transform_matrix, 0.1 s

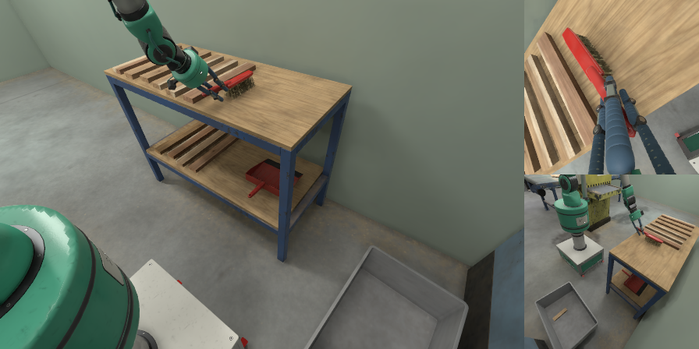R 778 213 847, 67 0 -75, 0 -100 0, 32. Camera 178 -434 1274, 56 43 -71, 59 -81 -3
matrix: 0.746 0.003 0.666 0.778 0.001 -1.000 0.003 0.213 0.666 -0.001 -0.746 0.847; gripper: 0.032

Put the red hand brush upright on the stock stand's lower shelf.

matrix: 0.743 0.003 0.670 0.775 0.000 -1.000 0.004 0.212 0.670 -0.003 -0.743 0.867; gripper: 0.000
